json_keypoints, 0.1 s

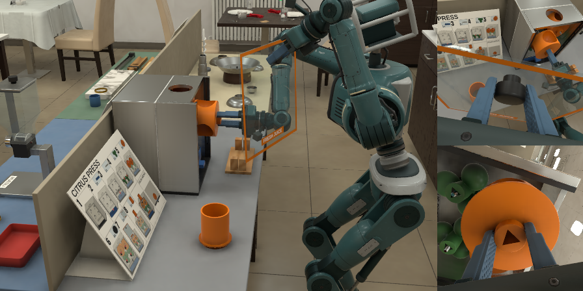R 531 66 1018, 100 0 1, -1 50 86, 37. L 343 388 1325, 65 -36 -67, -48 -88 -1, 35. Base. Camera 316 1736 1685, 12 -90 -41, -99 -13 -1
{"right": {"points": [410.5, 65.3, 1016.9, 530.7, 51.3, 992.9, 530.3, 80.1, 1042.3]}, "left": {"points": [264.6, 430.4, 1404.5, 329.9, 363.4, 1324.4, 356.5, 411.6, 1324.8]}, "base": [0.0, 0.0, 0.000]}

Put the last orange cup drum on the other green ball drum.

{"right": {"points": [415.9, 65.3, 1016.8, 536.1, 60.7, 1009.9, 535.8, 70.8, 1027.1]}, "left": {"points": [263.4, 430.4, 1405.5, 337.5, 378.7, 1325.9, 347.1, 396.2, 1326.1]}}
